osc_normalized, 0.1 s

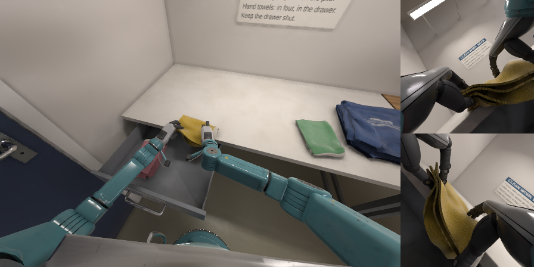R 578 20 815, 52 4 -85, 85 7 52, 96, tips 11 -29 115, 22 103 125, 4 105 125. L 587 146 851, 74 -37 -57, -50 26 -82, 5, tips 14 -35 124, 22 -54 127, 2 -55 127. Base. Head 5 50. Camera 147 7 1350, 64 6 -77, 9 -100 0

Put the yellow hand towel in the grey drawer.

[0.029, -0.007, 0.002, 0.001, 0.007, 0.019, -1.00, 0.000, 0.000, 0.000, 0.000, 0.000, 0.000, 0.000, 0.000, 0.000, 0.000, 0.000, 0.000, 0.000, 0.000, 0.000, 0.99, 0.000, 0.000, 0.000, 0.000, 0.000, 0.000, 0.000, 0.000, 0.000, 0.000, 0.000, 0.000, 0.000, 0.000]
